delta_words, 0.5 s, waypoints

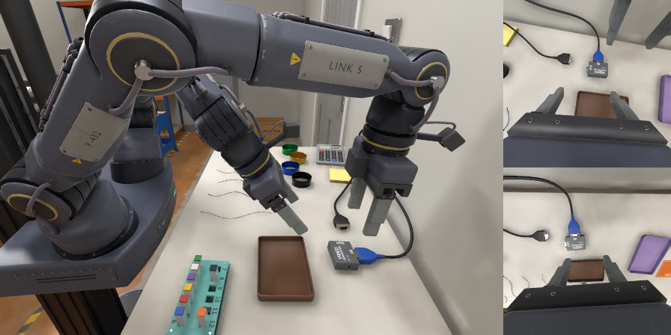R 177 283 357, -10 100 0, 1 0 -100, 60. L 75 322 422, 58 82 1, 1 0 -100, 88. Base. Camera 426, -2 47 88, 100 3 0

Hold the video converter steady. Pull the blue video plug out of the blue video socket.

R right 40 down 64 away 32 tipaway 0 L right 40 down 46 near 29 cw 1 tipright 5 B500500500
